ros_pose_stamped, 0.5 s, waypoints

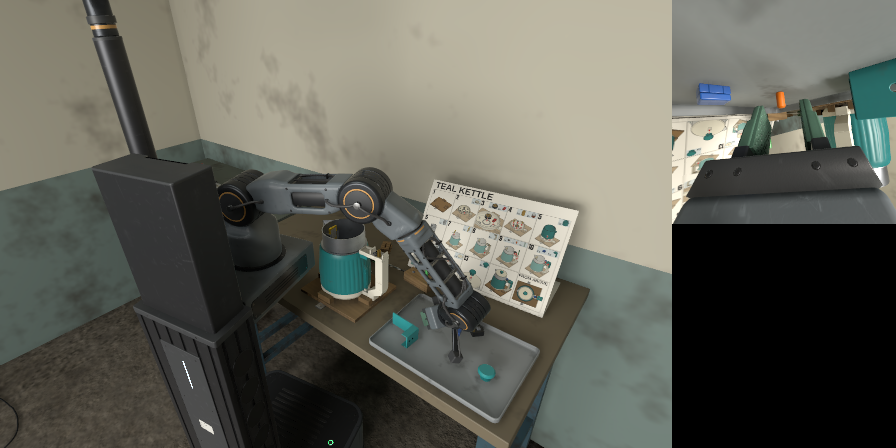R 215 -445 37, 50 50 -70, -71 71 0, 38. Base. Camera -554 -617 736, 76 45 -47, 48 -87 -6
pose: {position: {x: 0.2150, y: -0.4445, z: 0.0370}, orientation: {x: -0.354, y: 0.852, z: 0.146, w: 0.356}}
gripper: {position: 0.0376}
base: {forward: 0.0000, left: 0.0000, turn_left: 0.000}

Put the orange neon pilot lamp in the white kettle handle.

pose: {position: {x: 0.2149, y: -0.4446, z: 0.0368}, orientation: {x: -0.353, y: 0.854, z: 0.148, w: 0.353}}
gripper: {position: 0.0282}
